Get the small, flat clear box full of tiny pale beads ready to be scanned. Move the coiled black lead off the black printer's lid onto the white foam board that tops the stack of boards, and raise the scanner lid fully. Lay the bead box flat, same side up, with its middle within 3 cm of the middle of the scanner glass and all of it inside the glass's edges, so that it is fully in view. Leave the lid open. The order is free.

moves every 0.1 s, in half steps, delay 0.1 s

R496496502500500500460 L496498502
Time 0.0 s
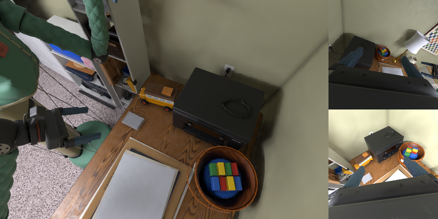C561 R439623305572555542557487419110e328678224 L463589418575532442447475419110e386691456

R505502506500502500460
R520508512501502502460
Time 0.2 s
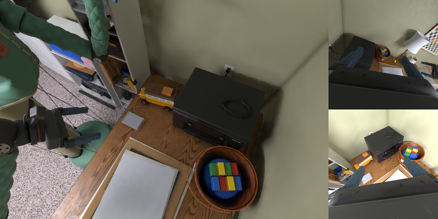C561 R439623305572555542556487418110e328678224 L463589418575532442447475419110e386691456

R541518524500504504460
R564528532501508506460 L496496502
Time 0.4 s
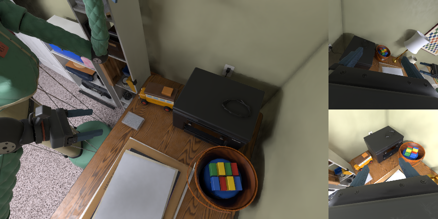C561 R442625306572556541556488418074e329677224 L463589418575532442447475419110e386691456

R578538538501510506500
R585542542501510506500e566436475
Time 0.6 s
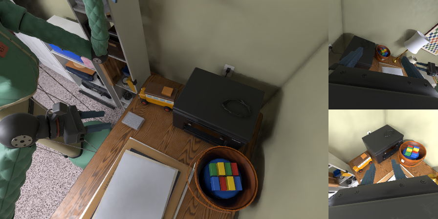C561 R450628310572557539553490416045e334673222 L463589418575532442447475419110e386691456

R588542545501510506500e575422475
R589542546502512508500
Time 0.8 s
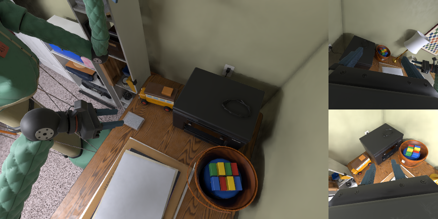C561 R459633314572559537551491414045e341667219 L463589418575532442447475419110e386691456

R581538544501510506500
R568532537501508506500
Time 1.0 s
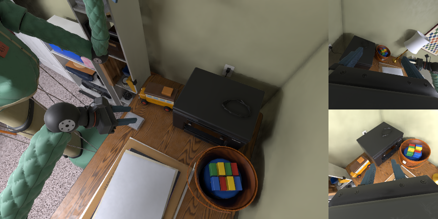C561 R469638319571561534547493412045e349658217 L463589418575532442447475419110e386691456

R561528531503508505500
R554524526502508504500e561422496
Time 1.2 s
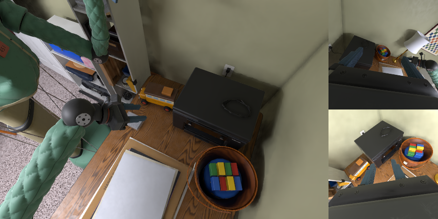C561 R476642322571563532545495411045e356650216 L463589418575532442447475419110e386691456

R546520524501506502500e554436499
R540518520501504502500e549462508
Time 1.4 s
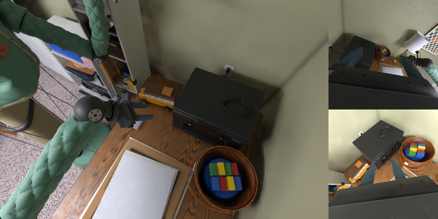C561 R482645325571564530543496410045e362643216 L463589418575532442447475419110e386691456

R537518519502504504500e550506524
R545520522500506504500
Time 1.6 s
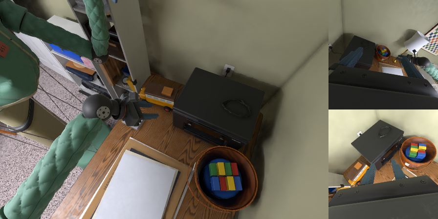C561 R486647327571564530542496409045e367638216 L463589418575532442447475419110e386691456

R559526531500508504500
R568534537501508506500
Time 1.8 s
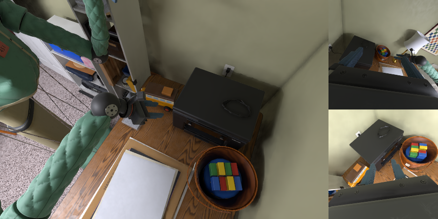C561 R492650329570566528539497408045e372641219 L463589418575532442447475419110e386691456

R577536541501510506500
R586540544502510508500
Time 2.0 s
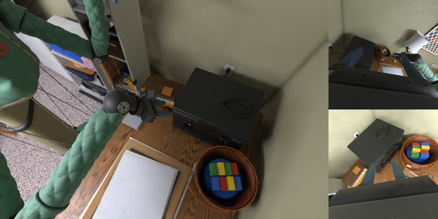C561 R499654333569567526537499407045e379651226 L463589417575532442447475419110e386691456

R586540545501510506500
R586542545501510506500
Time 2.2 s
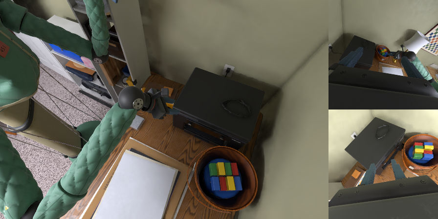C561 R509658337568569524533500406045e387659235 L463589418575532442447475419110e386691456

R588542545501512506500
R587542543504512507500
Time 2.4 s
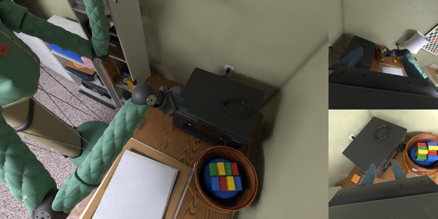C561 R518663342567571522530501405045e395665244 L463589418575532442447475419110e386691456

R587542543502512508500
R589544542501512506500
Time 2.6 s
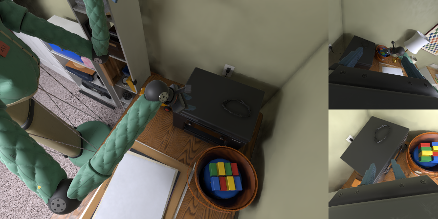C561 R528668347565573520526503404045e402669254 L463589418575532442447475419110e386691456

R587542543501512506500
R587544543501512506500
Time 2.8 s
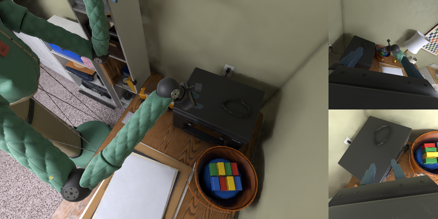C561 R537673351564574518522504403045e408672263 L463589418575532442447475419110e386691456

R587542543501512506500
R589544542501512506500
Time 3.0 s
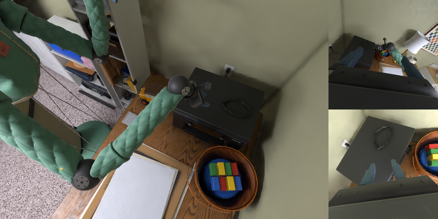C561 R547678356563576515518505402045e414673273 L463589418575532442447475419110e386691456

R586540541501512506500
R589544542502512508500
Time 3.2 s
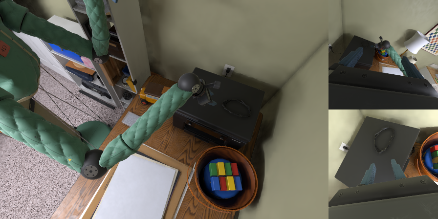C561 R556682361561578513514506401045e420673282 L463589418575532442447475419110e386691456

R588542540503512505500
R586544541503510505500
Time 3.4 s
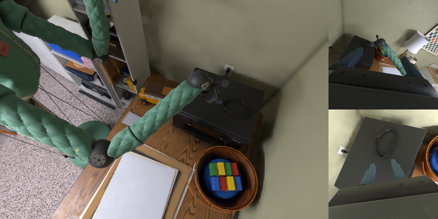C561 R566687365559580512510507401045e425672292 L463589418575532442447475419110e386691456

R580540537501510506500
R575536536501510506500
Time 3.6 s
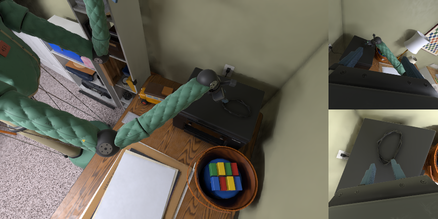C561 R575692370558581510507508401045e431670303 L463589418575532442447475419110e386691456

R555528528500508504500e549442594
R536518517501506502500e536450569
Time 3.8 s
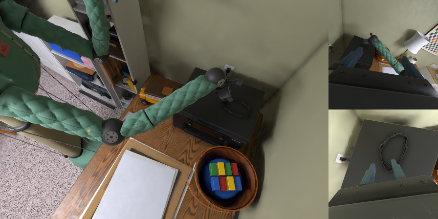C561 R583696374556583509504508400045e436665313 L463589418575532442447475419110e386691456

R516506501
hold
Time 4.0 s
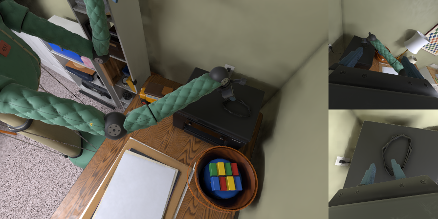C561 R586697376555583508502508400045e439661318 L463589418575532442447475419110e386691456

R496496497
hold
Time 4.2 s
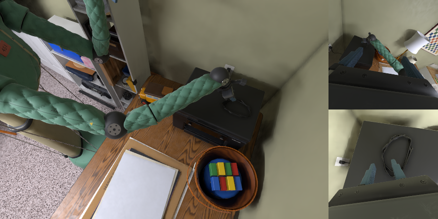C561 R586698375555583508502508400045e439661319 L463589418575532442447475419110e386691456

R497498504
R504510503498500501500
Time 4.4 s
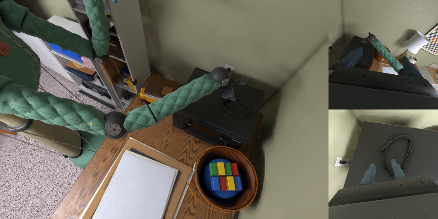C561 R587697375556583508502508400045e439660319 L463589417575532442447475419110e386690456

R511522503499500503500
R519536506497498504500
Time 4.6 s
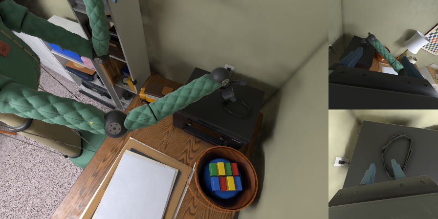C561 R588699375555583507502508400045e439660320 L463589418575532442447475419110e386691456

R522544507497496504500
R520540503
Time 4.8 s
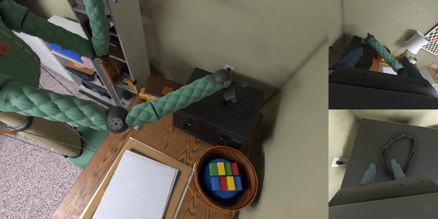C561 R590704376554584507503507400045e440659324 L463589418575532442447475419110e386691456

R513530503498500501500 L495496503
R510520502498500501500
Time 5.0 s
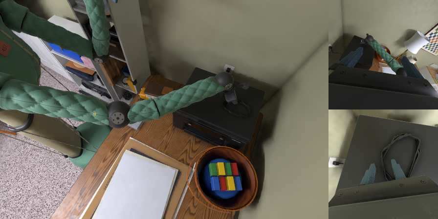C561 R593709376553585507503507400045e442657329 L463589418575532442447475419110e386691456

R504514503
R500506500
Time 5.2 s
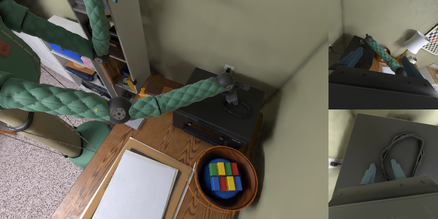C561 R594711376552585507503506400045e443655333 L463589418575532442447475419110e386691456

hold
L500498500
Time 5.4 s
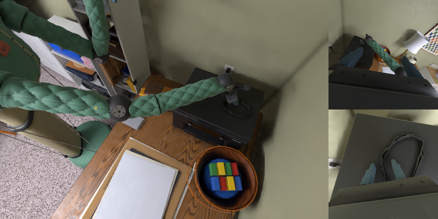C561 R595711376553585507503506400045e443653335 L462589418575532442447475419110e386690456

R494500501502500499460
R494500501503500501460 L498498501
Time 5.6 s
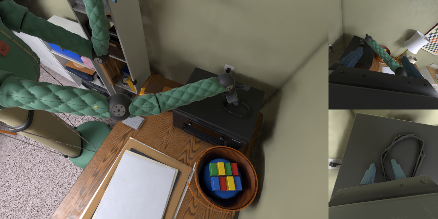C561 R595712376553585507503506400045e443653336 L463589418575532442447475419110e386691456

R494500501503500501461
R494498505
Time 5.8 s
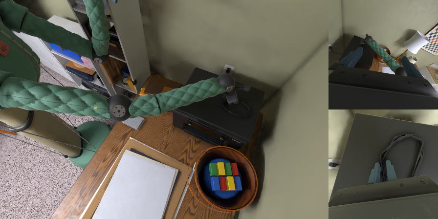C561 R595712376552585507503506400008e443653335 L463589417575532442447475419110e386691456

hold
hold
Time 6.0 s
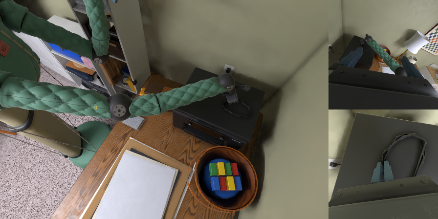C561 R595712376552585507503506400007e444653336 L463589418575532442447475419110e386691456

R491494500
R491482500
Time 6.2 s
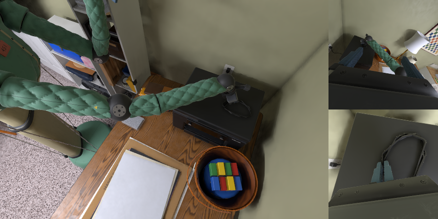C561 R595712377552585507503506400007e444653336 L463589418575532442447475419110e386691456

R490466498500500500500 L496496502
R484446490
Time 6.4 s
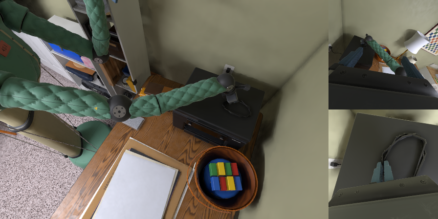C561 R595711377552585507503507400007e443653335 L463589418575532442447475419110e386691456

R475436482
R473446478
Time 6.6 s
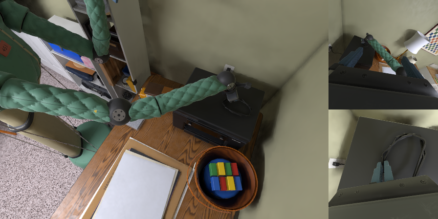C561 R593706375552585507503506400007e443654331 L463589418575532442447475419110e386690456

R476460483
R486480494
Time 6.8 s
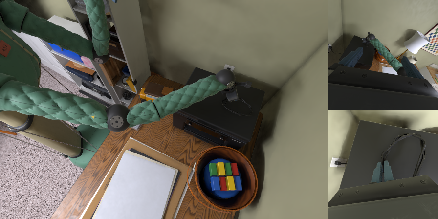C561 R591701373552585507503507400007e442655324 L463589418575532442447475419110e386690456

R495490498
hold
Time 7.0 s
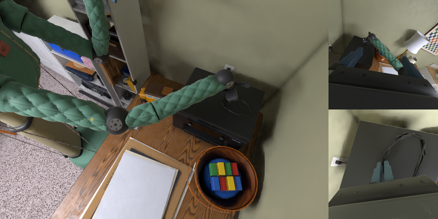C561 R590700372552585507503507400007e441656322 L463589417575532442447475419110e386691456

hold
R480494488
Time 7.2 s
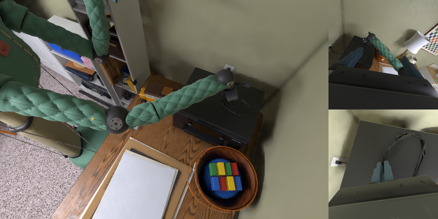C561 R590700373552585507503507400007e442656323 L463589418575532442447475419110e386691456

R462492470499502498500
R439492448499506498500e473538448
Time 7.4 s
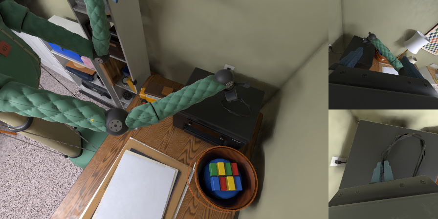C561 R588700371552585507503506400007e441657321 L463589418575532442447475419110e386691456

R422492437500508500500
R411494427501508502500
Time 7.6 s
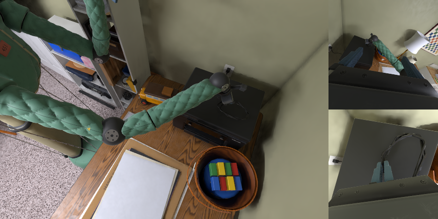C561 R582699365553585505500506400007e437661312 L463589418575532442447475419110e386690456

R409494428501508502500 L496498502
R408500426500510500500
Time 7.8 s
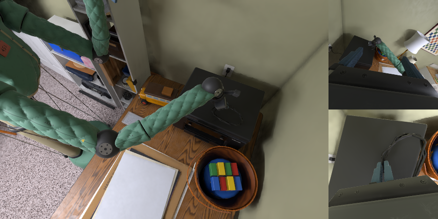C561 R573699357553585504498506400007e432666301 L463589417575532442447475419110e386690456

R409504428500510500500 L497498504
R406508422500510500500
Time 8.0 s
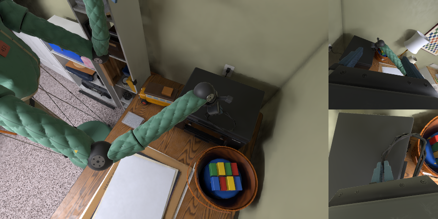C561 R564699350554584502494506400007e426670290 L463589417575532442447475419110e386691456

R408510426501508502500e440522423
R407516424499508503500
